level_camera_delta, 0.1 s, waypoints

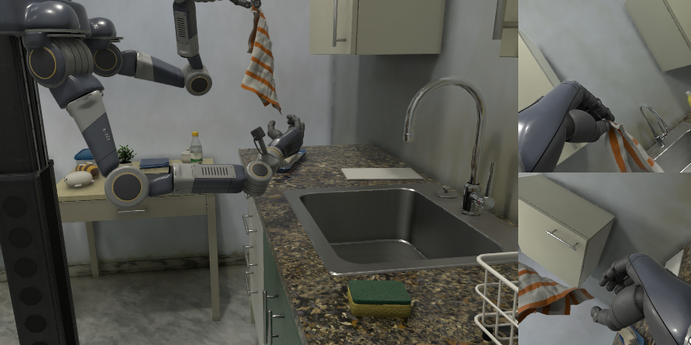R 60 190 1186, -18 -34 92, 97 -20 12, 34, tips 15 22 124, 21 71 125, 4 71 125, -13 72 122, -28 74 109. L -12 -120 1252, 66 70 -29, -69 71 16, 0, tips 13 -47 123, 22 -54 127, 3 -47 125, -13 -47 122, -28 -49 109. Base. Camera 1334, 0 27 96, 100 1 0

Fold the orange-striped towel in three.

R495482540501499490500t500500500i500500500m500501500r500500500l501500500 L500500500500500500501t506471483i497523490m502508495r500499500l500500500 B500500500
